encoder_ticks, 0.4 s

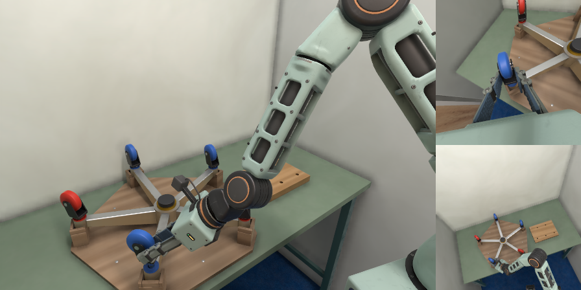R joints -22 37 39 130 26 -32 140, 337 472 154, 38 61 -69, 84 -54 -1, 33. Torso joints 358. Base. Camera -143 488 647, 84 -29 -46, -32 -95 1
1800,2474,2493,3530,2340,1689,3639,33,358,0,0,2048

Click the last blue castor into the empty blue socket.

1799,2523,2489,3530,2313,1647,3641,1,358,0,0,2048
